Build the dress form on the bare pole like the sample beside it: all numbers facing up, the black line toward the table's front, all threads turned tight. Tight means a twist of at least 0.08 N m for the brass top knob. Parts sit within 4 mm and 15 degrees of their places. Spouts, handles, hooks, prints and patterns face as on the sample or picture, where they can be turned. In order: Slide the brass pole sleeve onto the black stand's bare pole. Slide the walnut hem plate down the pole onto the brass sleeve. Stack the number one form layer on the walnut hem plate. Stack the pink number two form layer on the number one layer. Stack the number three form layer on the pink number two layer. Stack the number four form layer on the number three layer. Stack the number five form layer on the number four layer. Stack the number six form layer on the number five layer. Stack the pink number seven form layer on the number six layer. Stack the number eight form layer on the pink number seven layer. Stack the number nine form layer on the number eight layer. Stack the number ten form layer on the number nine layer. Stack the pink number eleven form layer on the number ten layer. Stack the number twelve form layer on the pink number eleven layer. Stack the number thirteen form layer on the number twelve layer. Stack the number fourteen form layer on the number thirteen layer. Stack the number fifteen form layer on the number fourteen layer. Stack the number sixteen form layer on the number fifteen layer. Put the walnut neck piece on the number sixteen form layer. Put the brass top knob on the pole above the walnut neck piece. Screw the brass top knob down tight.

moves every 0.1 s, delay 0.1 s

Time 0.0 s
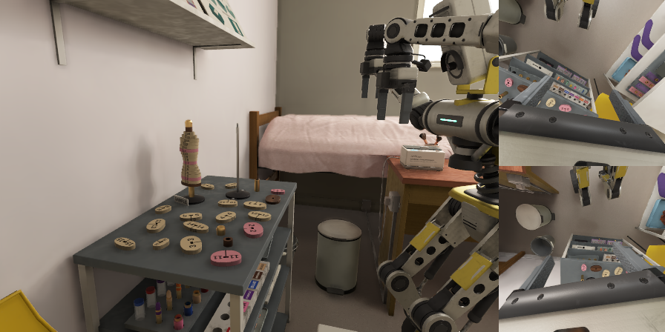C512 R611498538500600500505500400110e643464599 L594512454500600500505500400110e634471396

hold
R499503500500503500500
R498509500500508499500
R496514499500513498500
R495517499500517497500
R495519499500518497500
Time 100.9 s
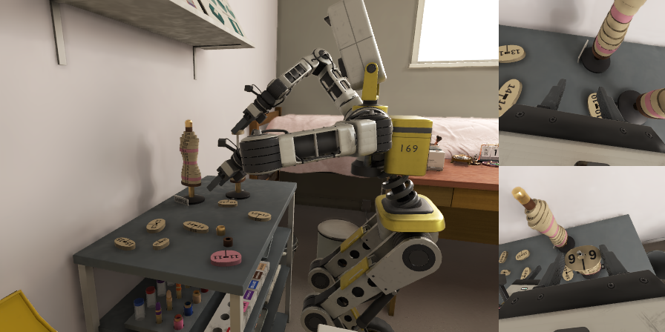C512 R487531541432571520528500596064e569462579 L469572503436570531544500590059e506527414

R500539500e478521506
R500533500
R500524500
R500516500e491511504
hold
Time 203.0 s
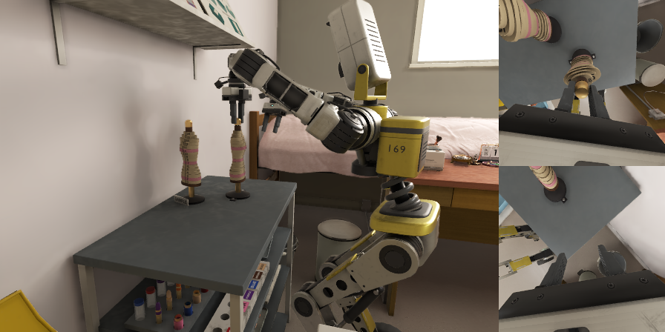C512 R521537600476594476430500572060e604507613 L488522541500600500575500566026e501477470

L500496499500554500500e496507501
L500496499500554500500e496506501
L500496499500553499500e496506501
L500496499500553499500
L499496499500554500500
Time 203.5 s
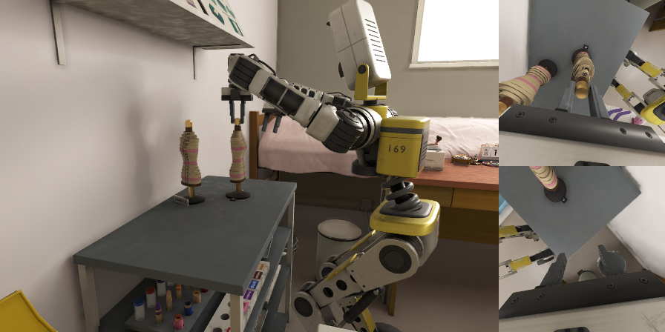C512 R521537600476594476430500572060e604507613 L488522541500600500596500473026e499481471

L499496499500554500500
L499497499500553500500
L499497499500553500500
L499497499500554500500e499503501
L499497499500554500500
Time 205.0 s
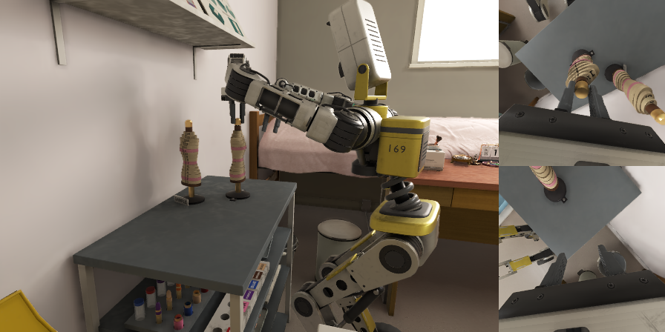C512 R522537600476594476430500572060e604507613 L488522540500600500411500454026e495489472

L499497500500499500514
hold
hold
hold
L501501500500497500500
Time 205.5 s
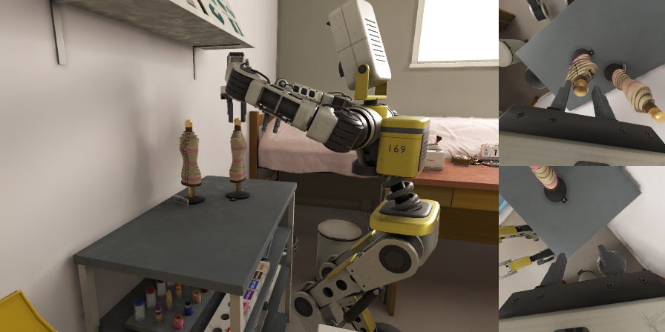C512 R521537600476594476430500572060e604507613 L488521540500600500412500453040e495488472

L501501500500478500500
L500500500499458500500e504493499
L500500500499448500500
L500500500500446500500
L500500500500446500500
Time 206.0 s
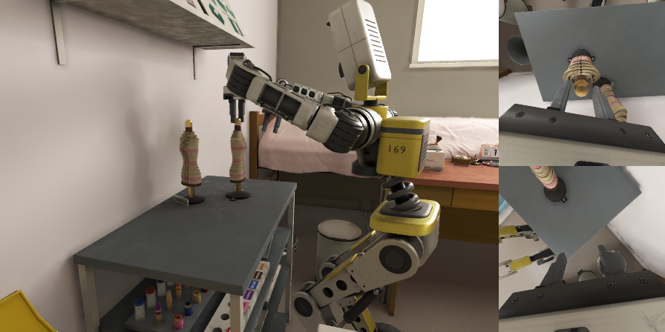C512 R522537600476594476430500572060e604507613 L488521540500600500455500411040e496486472

L500500500500447500500
L501500500500447500500e504491498
L500500500500446500500
L500499500500446500500
L500500500500446500500
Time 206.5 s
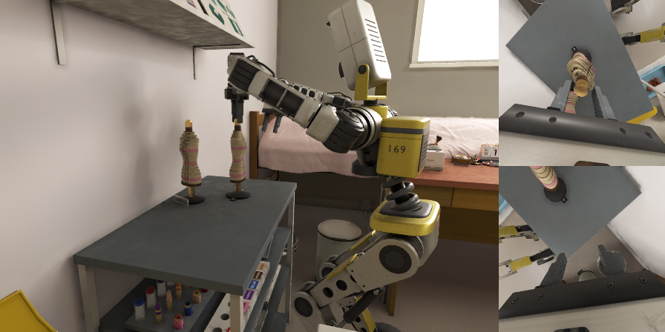C512 R522537600476594476430500572060e604507613 L488521540501600500559500419040e498482471

L500500500500446501500
L500500500500447500500e506490499
L500500500500447500500
L500499500500446500500
L500500500500446500500
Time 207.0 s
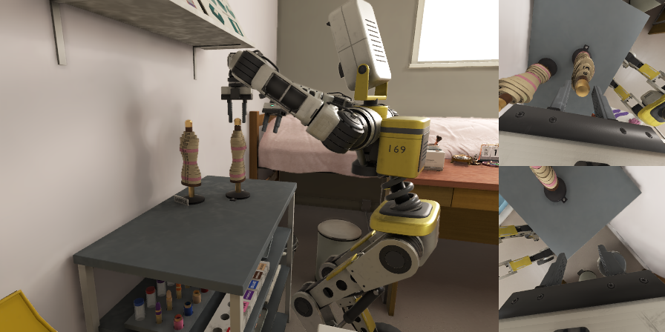C512 R522537600476594476430500572060e604507613 L488521540500600500600500495040e500478470

L500500500500446500500
L500500500500447500500e508490500
L500500500500447500500
L500500500499446500500
L500500500499446500500
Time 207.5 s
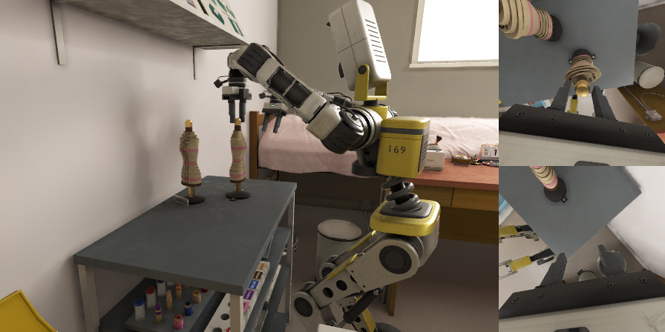C512 R522537600476594476430500572060e604507613 L488521540500600500558500582040e504474470

L500499500500446500500
L500500500500446500500e509489501
L500500500500447500500
L500500500500447501500e504496501
L500500500500446500500
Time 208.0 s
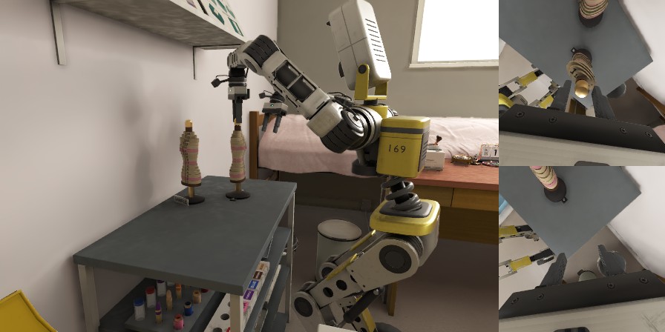C512 R522537600476594476430500572060e604507613 L488521540500600500463500593040e508469471

L500500500500446500500e500500500
L500499500500447500500
L500500499500450500500
L500500500500468500500
hold
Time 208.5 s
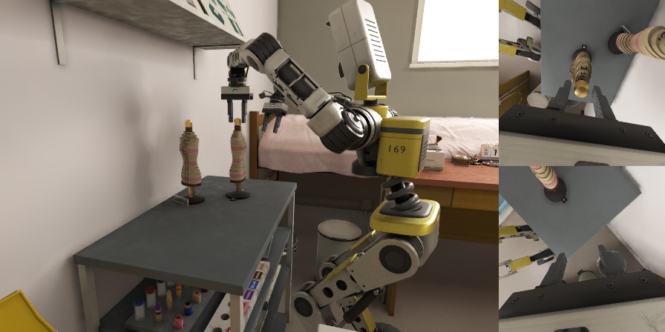C512 R521537600476594476430500572060e604507613 L488521540500600500403500524040e510468471

hold
L500500500500500500481
hold
hold
hold
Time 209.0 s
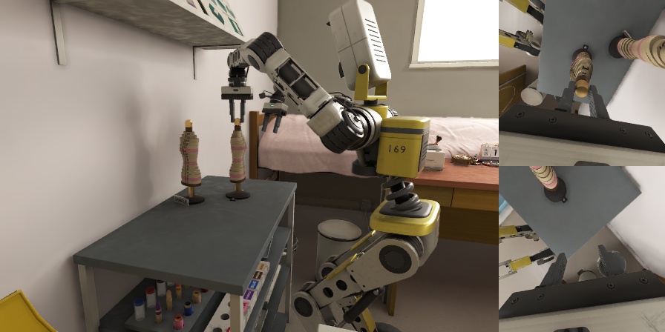C512 R522537600476594476430500572060e604507613 L488521540500600500402500520026e510467472

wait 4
L500502500
hold
hold
L499502500499522500500
L499502500499545500500
L500502500500554500500
L500502500500554499500
L500502500500554499500
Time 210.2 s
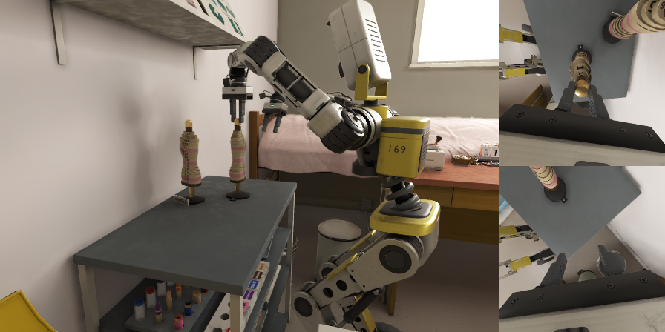C512 R522537600476594476430500572060e604507613 L488521540500600500425500566026e507470471

L500502500500554500500
L500502500500555500500e493508499
L500502500500555500500
L500502500500555500500
L500502500500554499500
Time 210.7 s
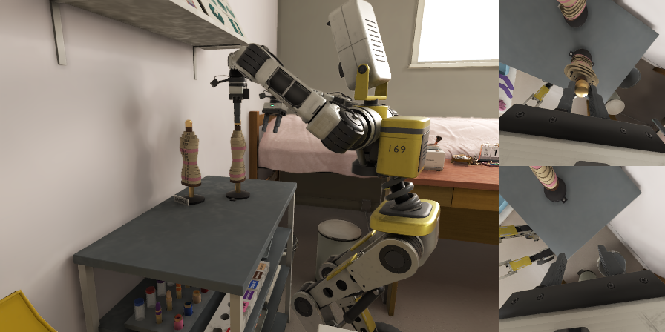C512 R522537600476594476430500572060e604507613 L488521540500600500515500599026e503475470

L500502499500554499500
L500502499500555500500e495507500
L500502499500555500500
L500502499500554500500
L500502499500554500500
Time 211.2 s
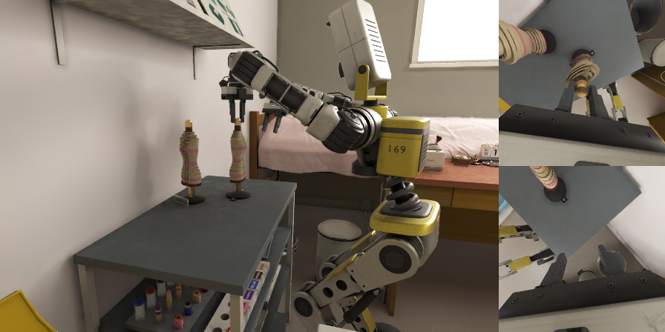C512 R522537600476594476430500572060e604507613 L488521541500600500591500541026e500479470

L500502499500555499500
L499502499499555500500
L499502499500554500500e497505500
L499502499500554499500
L499502499500555500500
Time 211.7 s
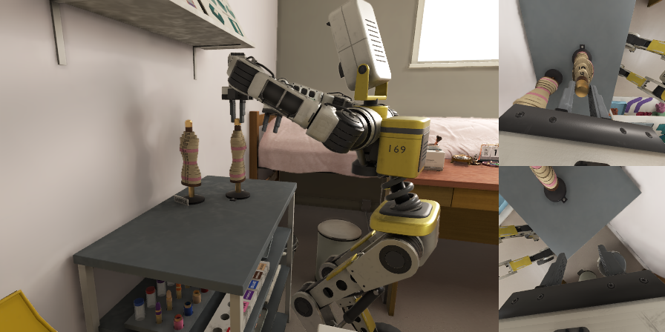C512 R522537600476594476430500572060e604507613 L488521541500600500584500446026e497483471

L499502499499555500500
L499502499499554500500
L499502499500554500500
L499502499500555500500e499501500
L499502500500555500500e502496499
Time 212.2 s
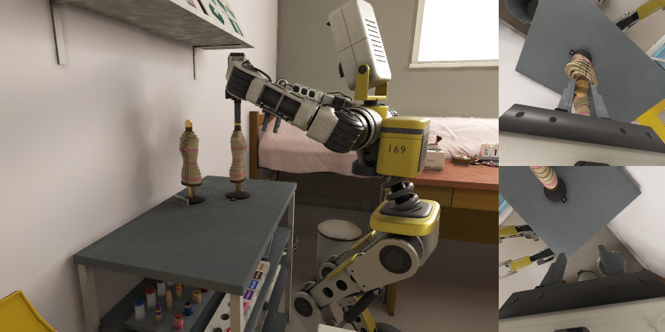C512 R522537600476594476430500572060e604507613 L488521540500600500500500400026e496487472

L499502500500554500500
L499502500500554500500
L499502500500551500500
L499502500500532500500
L499502500500512500500
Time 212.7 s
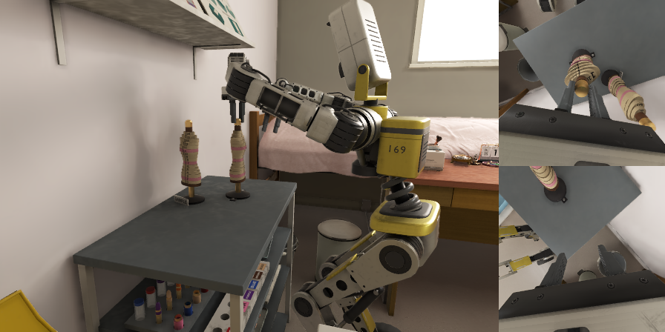C512 R522537600476594476430500572060e604507613 L488521540500600500416500445026e495488472

hold
hold
L499502500500500500514
hold
hold
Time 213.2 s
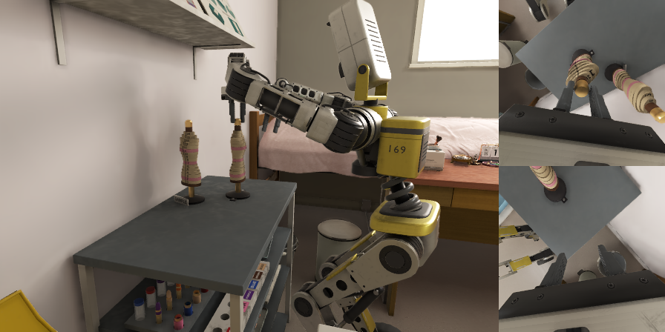C512 R522537600476594476430500572060e604507613 L488521540500600500411500454040e495489472

hold
L500500500500496500500
L500500500500478500500
L500500500500458500500e502494498
L500500500500448500500
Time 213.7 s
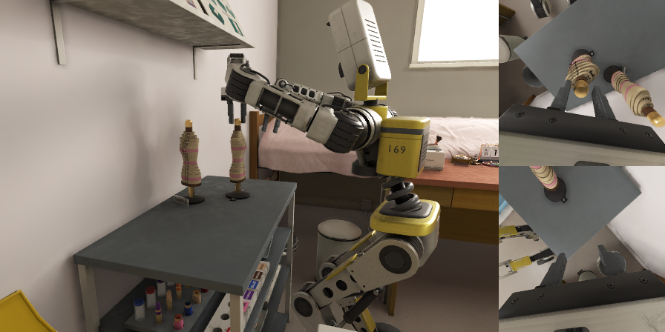C512 R521537600476594476430500572060e604507613 L488522540500600500418500443040e495489472

L500500500500446500500
L500500500500446500500e504492498
L500500500500447500500
L501499500500447500500
L500500500500446500500
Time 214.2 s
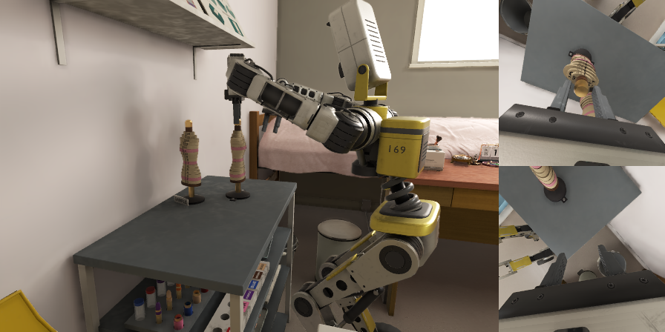C512 R522537600476594476430500572060e604507613 L488522540500600500502500400040e497485471

L500500500500446500500
L500500500500446500500e504491499
L500500500500446500500
L500500500500446500500
L500501500500447500500
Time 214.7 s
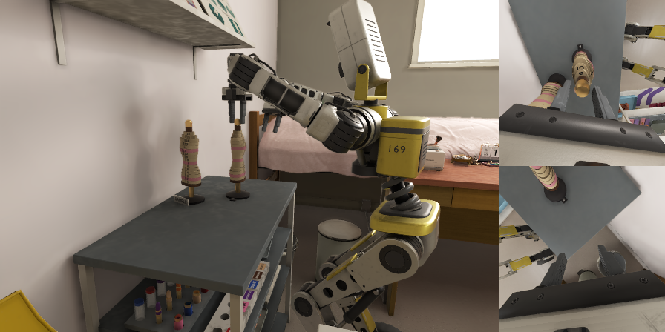C512 R521537600476594476430500572060e604507613 L488521540500600500585500448040e499481470

L500500500499447500500e507490500
L500499500500446500500
L500499500500446500500
L500500500500446500500
L500500500500446500500
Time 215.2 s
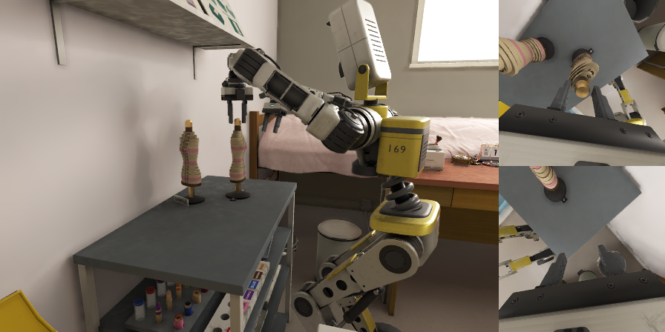C512 R522537600476594476430500572060e604507613 L488522540500600500590500544040e502477470

L501500500500446500500e508490501
L500500500500447500500
L500500500499447500500
L500500500499446500500
L500500500500446500500
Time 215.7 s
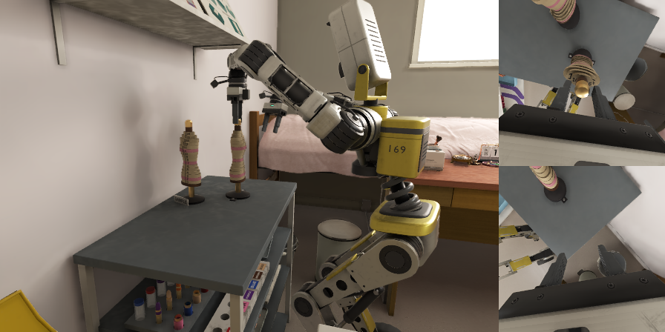C512 R522537600476594476430500572060e604507613 L488522540500600500512500599040e505472471

L500500500500446500500
L500500500500447500500e505495501
L500500500500447500500e500500500
L500500500500446500500
L500500500499450500500
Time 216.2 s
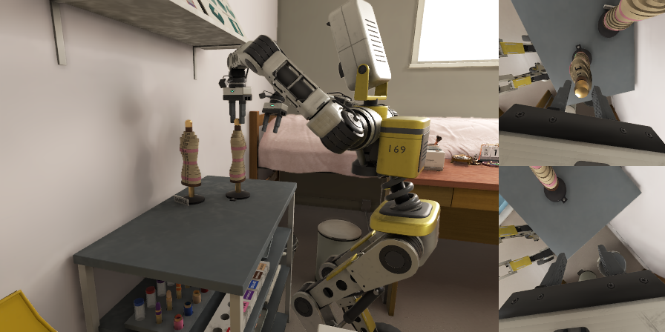C512 R522537600476594476430500572060e604507613 L488522540500600500417500556040e509469471

L500500500499468500500
L500500500
hold
L500500500500500500482
hold
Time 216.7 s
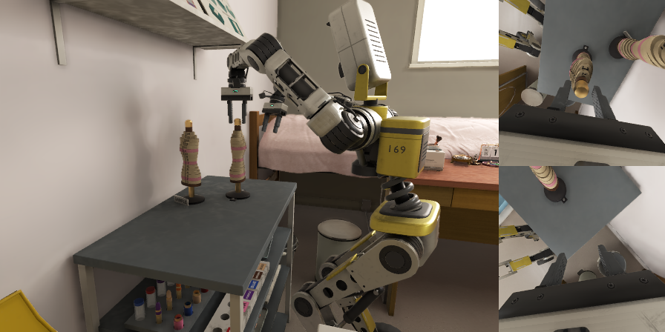C512 R521537600476594476430500572060e604507613 L488522540500600500402500520040e510468472

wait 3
L499500500500500500495
hold
hold
L499500500500523500500
L499500500501545500500
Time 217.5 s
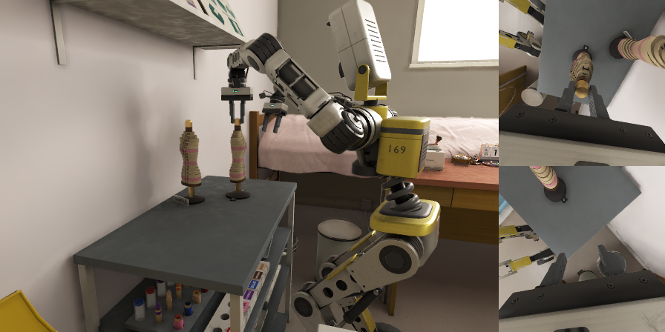C512 R522537600476594476430500572060e604507613 L488522540500600499403501524026e510468472

L500500500501553500500
L500500500500553500500
L500500500500554500500
L500500500501554500500
L500500500500554500500
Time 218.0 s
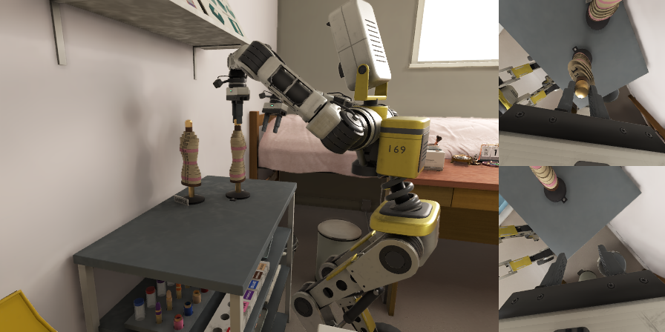C512 R521537600476594476430500572060e604507613 L488522540500600500466500594026e505473471

L500500500500554500500
L500500500501553500500e494506499
L500500500500553500500
L500500499500554500500
L500500499501554499500
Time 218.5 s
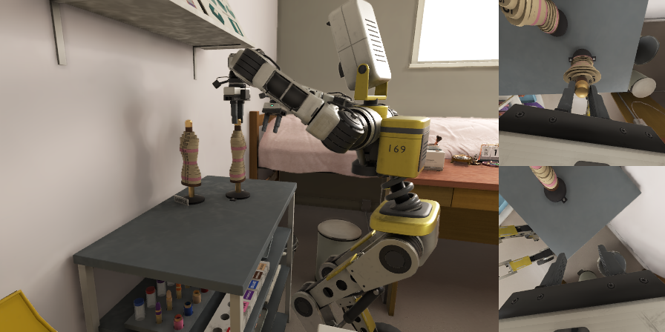C512 R522537600476594476430500572060e604507613 L488522540500600500561501579026e501477471

L500500499500554499500
L500500499500554500500
L500500499500554499500e497506500
L500500499500553499500
L499500499500553500500
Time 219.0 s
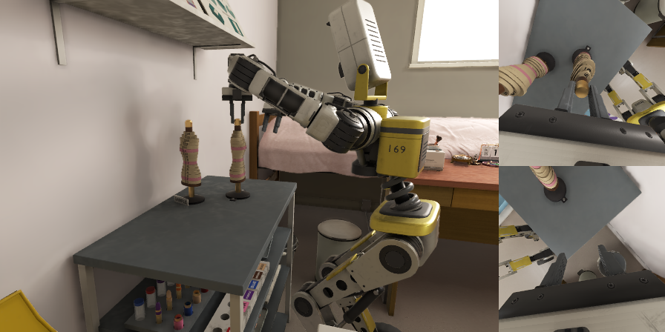C512 R522537600476594476430500572060e604507613 L488522541500600500600500491026e498482471

L499500499500554500500
L499500499500554499500
L499500499500554499500
L499500499500553500500e498504501
L499500499500553500500
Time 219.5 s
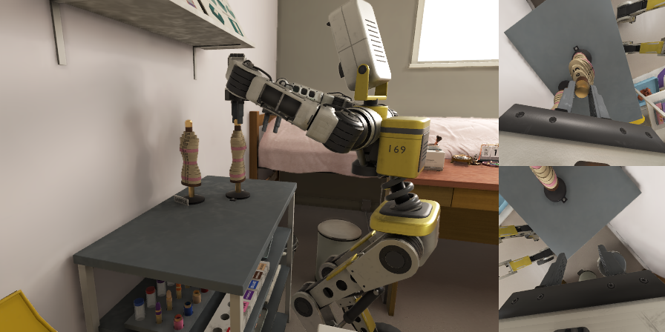C512 R522537600476594476430500572060e604507613 L488522540500600500547500412026e496486471

L499500499500554500500
L499500499500554500500e501498500
L499500500500554500500
L499500500500554500500
L499500500500553500500e499502501
